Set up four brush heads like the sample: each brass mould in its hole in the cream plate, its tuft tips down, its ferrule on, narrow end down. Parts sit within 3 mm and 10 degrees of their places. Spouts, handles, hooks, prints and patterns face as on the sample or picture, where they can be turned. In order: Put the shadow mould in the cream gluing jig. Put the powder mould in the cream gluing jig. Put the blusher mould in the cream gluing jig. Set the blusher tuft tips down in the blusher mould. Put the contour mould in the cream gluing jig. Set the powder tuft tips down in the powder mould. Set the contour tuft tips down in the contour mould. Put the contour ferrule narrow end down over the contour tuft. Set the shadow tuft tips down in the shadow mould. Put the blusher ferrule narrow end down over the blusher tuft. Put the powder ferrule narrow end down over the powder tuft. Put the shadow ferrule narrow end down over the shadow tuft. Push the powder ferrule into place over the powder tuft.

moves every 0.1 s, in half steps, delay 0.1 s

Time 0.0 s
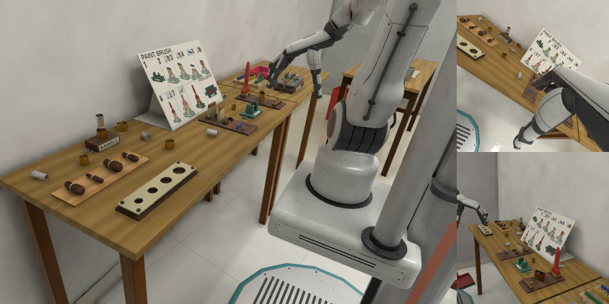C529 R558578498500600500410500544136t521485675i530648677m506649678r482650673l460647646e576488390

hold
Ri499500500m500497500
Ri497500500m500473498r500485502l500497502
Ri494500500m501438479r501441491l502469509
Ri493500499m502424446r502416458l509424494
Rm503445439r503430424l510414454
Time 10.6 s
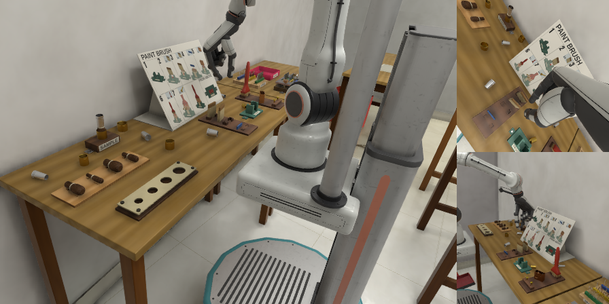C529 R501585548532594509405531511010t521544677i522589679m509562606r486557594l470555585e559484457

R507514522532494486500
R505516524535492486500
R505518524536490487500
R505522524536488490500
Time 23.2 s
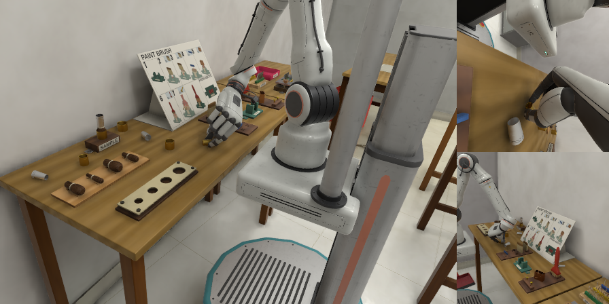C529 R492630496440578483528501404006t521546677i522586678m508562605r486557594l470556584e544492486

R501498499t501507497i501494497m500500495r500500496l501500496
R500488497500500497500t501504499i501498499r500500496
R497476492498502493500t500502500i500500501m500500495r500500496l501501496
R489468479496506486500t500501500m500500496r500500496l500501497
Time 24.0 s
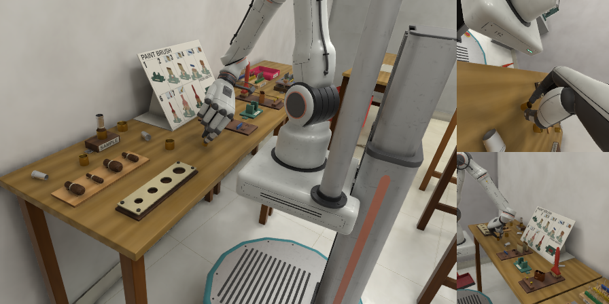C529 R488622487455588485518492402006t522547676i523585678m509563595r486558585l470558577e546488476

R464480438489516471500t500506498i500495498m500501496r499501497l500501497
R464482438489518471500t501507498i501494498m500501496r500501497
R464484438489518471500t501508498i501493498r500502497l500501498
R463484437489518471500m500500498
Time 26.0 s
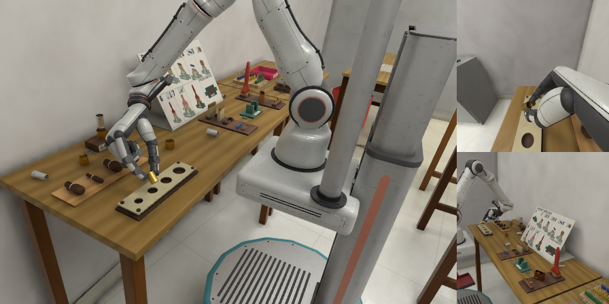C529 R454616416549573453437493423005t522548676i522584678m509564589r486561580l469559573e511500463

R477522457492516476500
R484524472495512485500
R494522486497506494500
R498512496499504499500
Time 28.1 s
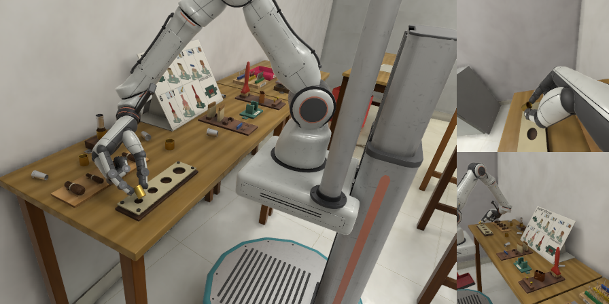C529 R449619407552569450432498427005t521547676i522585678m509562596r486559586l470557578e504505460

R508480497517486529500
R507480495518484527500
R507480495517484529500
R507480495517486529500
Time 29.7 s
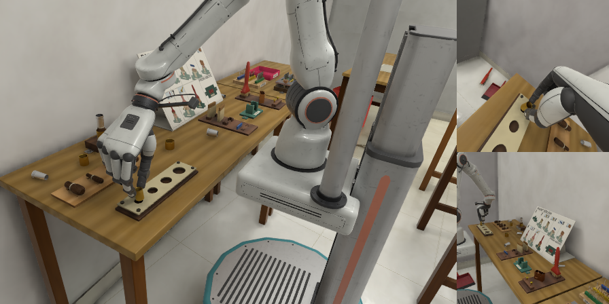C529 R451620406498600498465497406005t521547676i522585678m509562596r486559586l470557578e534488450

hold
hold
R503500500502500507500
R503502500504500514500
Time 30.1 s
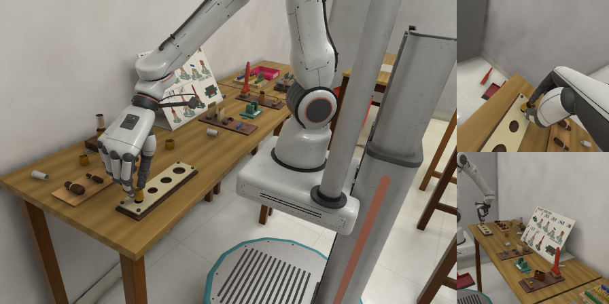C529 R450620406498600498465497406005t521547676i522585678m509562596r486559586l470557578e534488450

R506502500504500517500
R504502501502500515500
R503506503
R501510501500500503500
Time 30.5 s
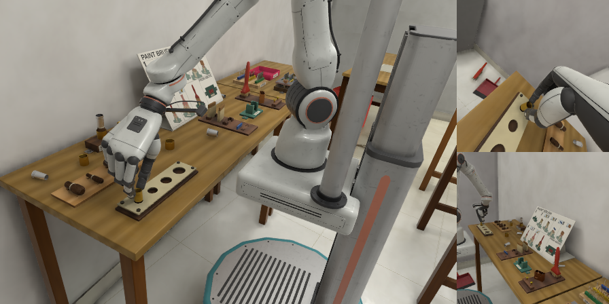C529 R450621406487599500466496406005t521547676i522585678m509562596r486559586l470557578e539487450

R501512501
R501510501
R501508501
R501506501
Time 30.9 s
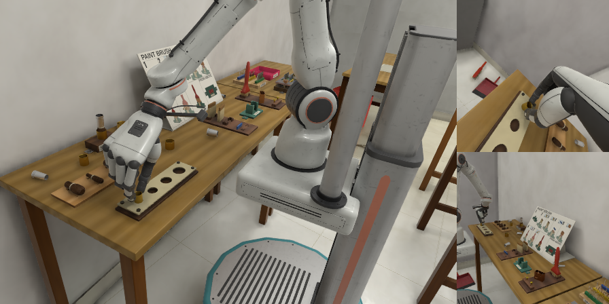C529 R450624406486599500466496406005t521547676i522585678m509562596r486559586l470557578e537487450

hold
hold
hold
Rt500502500i500498500
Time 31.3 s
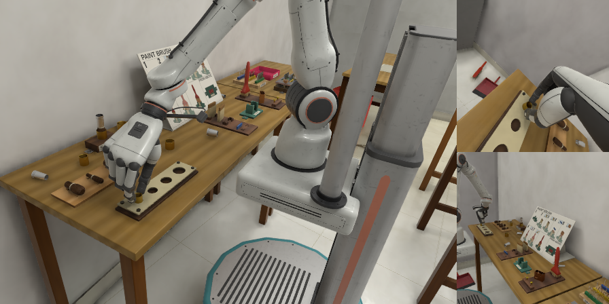C529 R450624406486599500466496406005t521547676i522585678m509562596r486559586l470557578e536488450

R501496501t499500500i500499500
R501494501t500499500i500501500
R501492501t500498500i500502500
R500486506t501498500i500503500
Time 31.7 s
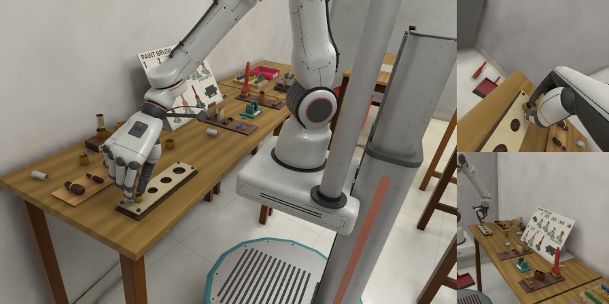C529 R450624406486599500466496406007t521546676i522586678m509562596r486559586l470557578e537487450

R496480513501502501500t500496500i499504500
R492474530503504503500t500491500i499509500m500500503r500500503l500500502
R487472545503506503500t500490500i499510500r500498505l501498504
R479470562503508506500m500500503r500497505l501498504
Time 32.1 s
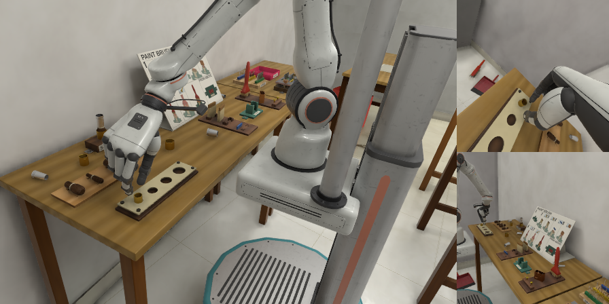C529 R449619411485599502464496407017t521540677i522593678m509562598r486559587l469557579e540487451

R473468575505508507500m499500503r500498504l501499503
R470464586506508505500m499500503r500500503l500500502
R468460592504508504500m500500503l500500502
R468460592504510504500m500500503l500501502
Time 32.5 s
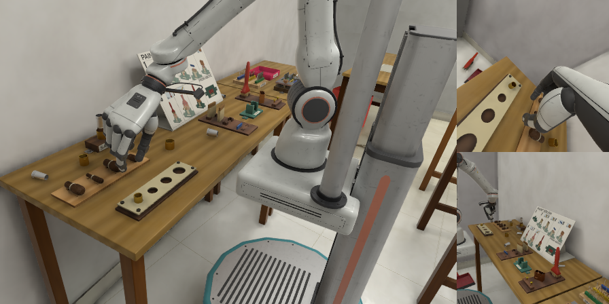C529 R442612428481598505459497409025t521534676i521599678m509562601r486557593l470555583e544486454

R466462594507510504500t500497500i500503500m500500503
R468464592507508504500t500496500i500504500m500500503
R467466597506508505500t500496500
R467470597506508505500
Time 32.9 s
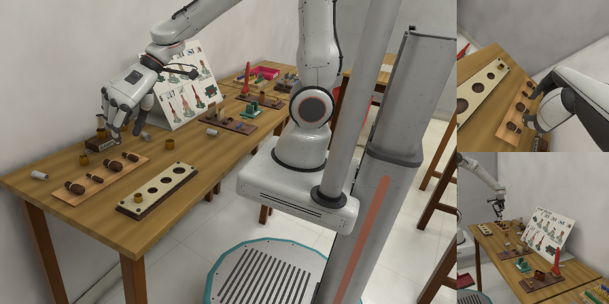C529 R434604448478597509453497412029t521531676i522602678m509562605r486557593l470556585e545486457

R465472595507508504500
R465476595507510504500
R467482597506510505500
R465490598507508507500
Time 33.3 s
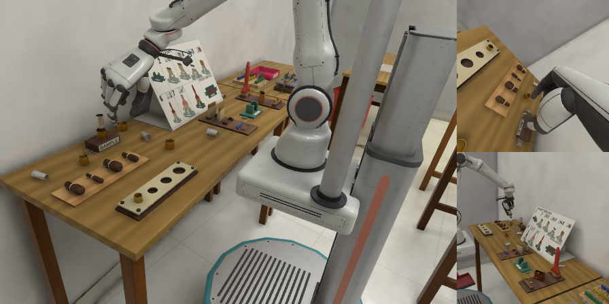C529 R426598469475596514447499415031t521530676i521603678m509562605r486557593l470556585e541486460

R465496598507508507500r500500501
R467506597506508505500
R467518597506508505500
R466532591506510505500
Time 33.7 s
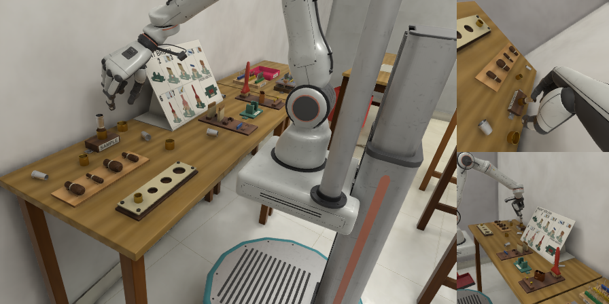C529 R418598491472594519442499418031t521530676i521603678m509562605r486557594l470556585e534489467

R469544585507510507500
R474558571507508507500
R481566553507508507500
R489566533506510508500
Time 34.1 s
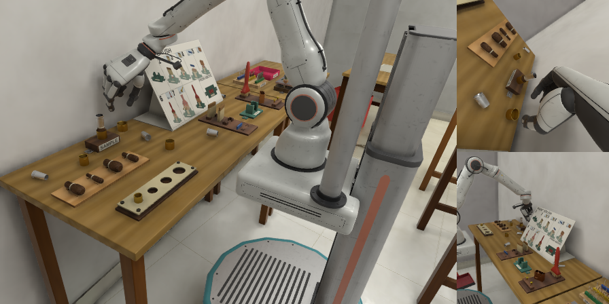C529 R411609509470592524437500422031t521530676i521603678m509562605r486557594l470556585e524495476

R495558517506508508500
R500544506504506504500
R501530499
R501514499
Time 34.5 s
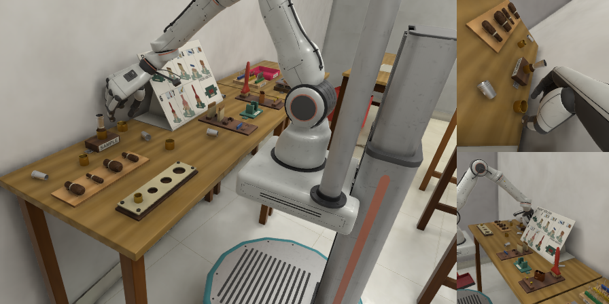C529 R409621513469591528433500426031t521530676i521603678m509562605r486557594l470556585e519499480

R503504500501500501500
hold
R503498497
R501500499
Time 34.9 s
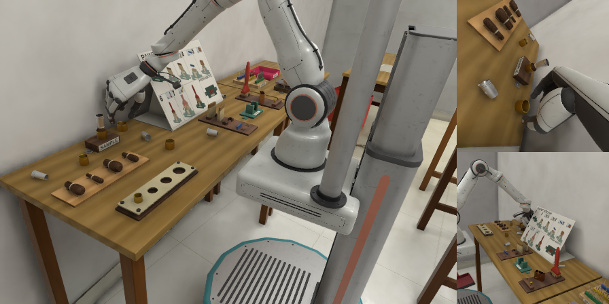C529 R410622513468590529433500426031t521530676i521603678m509562605r486557594l470556585e518499480

R501510499
R501522499t500503500i500497500
R503524497t500508500i500492500
R501516499t500512500i500488500
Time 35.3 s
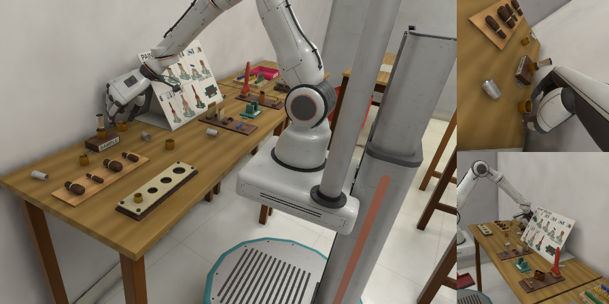C529 R410625512468590529433500426029t521531676i522601678m509562605r486557594l470556585e517500480

R501506499t500511500i500488500
Rt500506500i501488500
Rt501501499i500497499r499500499l500500499
Rt502505498i501494497m500500496r499500496l500500497
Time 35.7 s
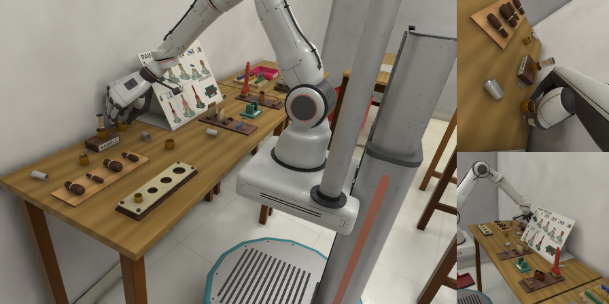C529 R409627512468590529433500426017t520538677i521593679m509562605r486557594l470556585e516501481

Rt502510497i501492496m500499495r500500496l501500496
Rm500500495r500500496l501501496
R506490497500496500500t501510498i501491498m500500495r500500496l501501496
R511480491500492500500m500500495r500500496
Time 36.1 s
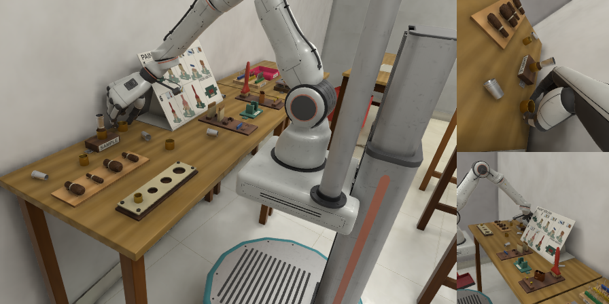C529 R410627512468590528434500425017t521539676i522592677m509562600r486557589l470557580e516501481

R522474482500484500500m500500496r500501496l501501497
R533474470500474500500m500500496r500501496l500501497
R546476455500468500500m500500496r500501496l500501497
R557478443500464500500m500500496r500501496l500501497
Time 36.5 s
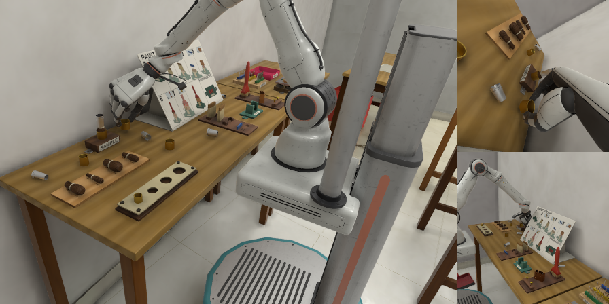C529 R415622507464590524446500416017t521539676i522592678m510562594r486558584l470558576e520498480

R562478437499464499500m500501496l500501497
R562480435499462499500r499502498
R563482433499462499500
R563484433498462496500m500502499r499502499
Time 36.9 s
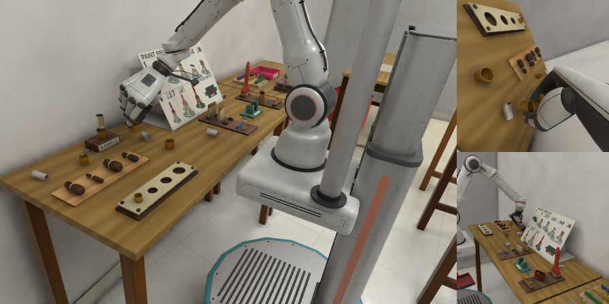C529 R427618493458590513471501404017t521539676i521592678m510563590r486559581l469559573e527494475

R565486435498462496500
R565488435499460499500
R565490435499462499500
R563494433497462497500
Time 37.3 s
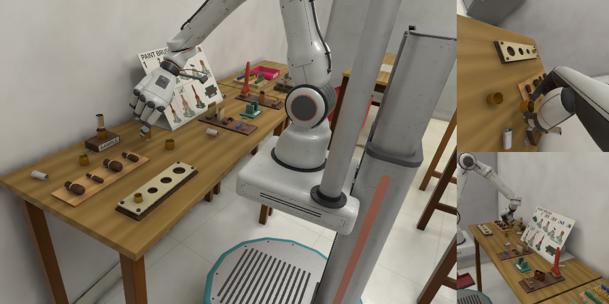C529 R441615478456590502499501400018t521539676i521592678m510564589r485560580l469559573e533490470

R563496433497462497500
R562498435499462499500
R563500433499460499500
R563504433500460497500
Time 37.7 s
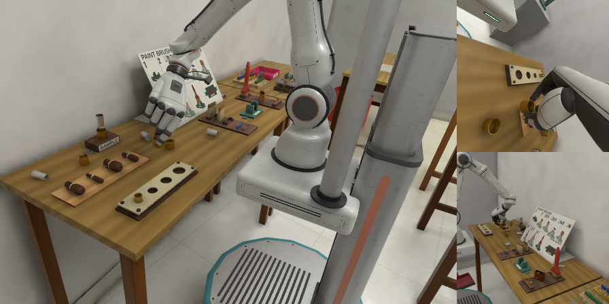C529 R455615463458590489527501404018t521539676i521592678m510564589r485560580l469559573e538488466

R561506436500462497500
R558510439499464499500
R548514449497466497500
R536516463497468497500
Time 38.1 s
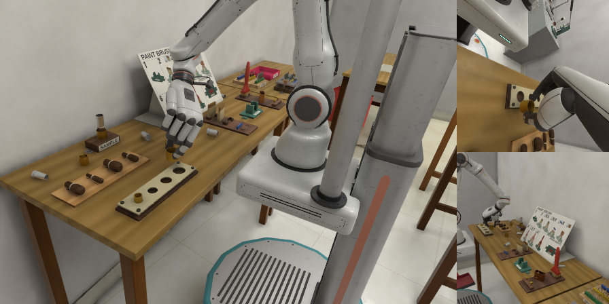C529 R468617449463590479552501415018t521539676i521592678m510564589r485560580l469559573e541487462

R523520478499478499500
R512520487499490499500
R505510494499496499500
R503502500
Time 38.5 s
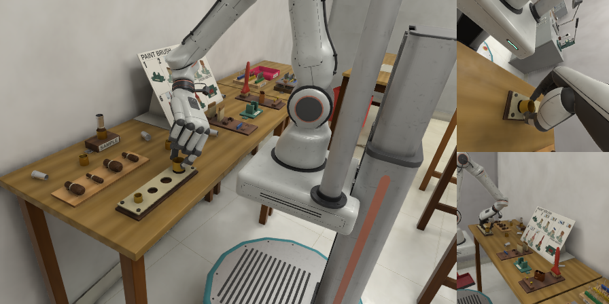C529 R472621444467591474563500422018t521539676i521592678m510564589r485560580l469559573e538487461

hold
hold
R501500501
R503504503
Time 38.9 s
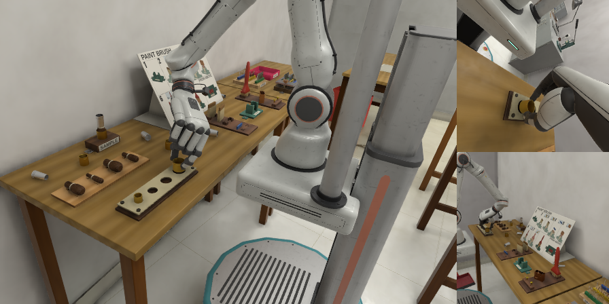C529 R472621444467591473563500423018t521539676i521592678m510564589r485560580l469559573e537488461

R503508503
R503510500
R501510501
R501510501
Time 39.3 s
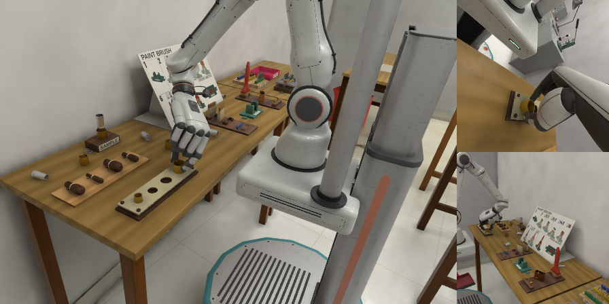C529 R473623444467591473563500423018t521539676i521592678m510564589r485560580l469559573e536488462

R501508501
R503506500
hold
hold
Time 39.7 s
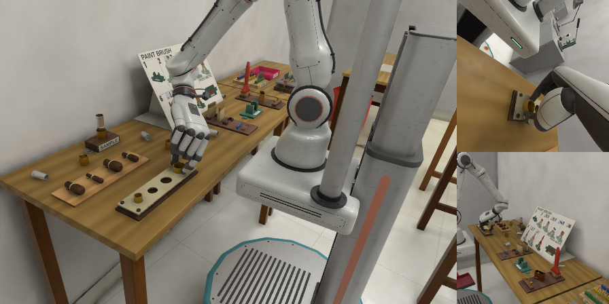C529 R473625444467591473563500423018t521539676i521592678m510564589r485560580l469559573e534489463

hold
Rt501505499i501495499
Rt499500500i500499500
R500496500t500499500i500501500
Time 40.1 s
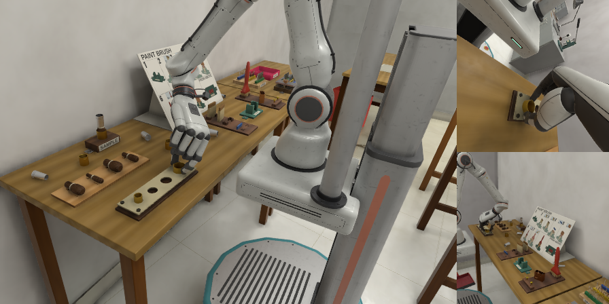C529 R473625444467591473563500423019t521539676i522593678m510564589r485560580l469559573e534489462

R500492500t500498500i500502500
R500486503501502499500t500498500i500502500
R499478507504504496500t500497500i500503500
R492468517507510490500t500494500i500507500m500498506r500499502l501498503
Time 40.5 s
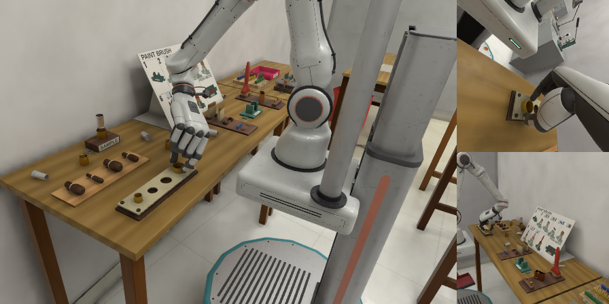C529 R472623445468591474563500422022t521536676i521595678m510564589r485560580l469559573e535488462

R486462530509514484500i500507500m499497510r500497509l501497505
R479464553512516478500t501496500m499497511r500498508l501497508
R471472574512518475500t501501500i500499500m499500509r500499504
R463484591512518475500i500498500m500500503r500500503l500500504
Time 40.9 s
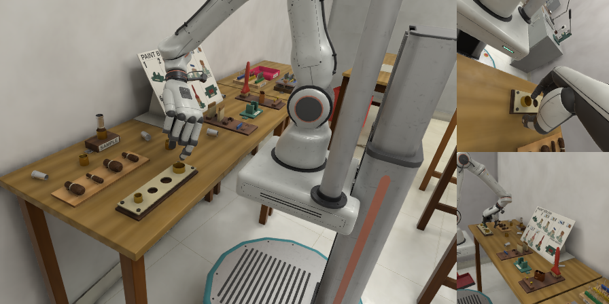C529 R469616454478596484554499416030t521531676i521602678m509561600r486558588l469556580e537488462

R461498597513518477500m500500503r500500503l501500503
R462512592514518478500m500500503r500500503
R466520585514518478500r500500503l501500502
R472524567513518480500m500501502r500500503
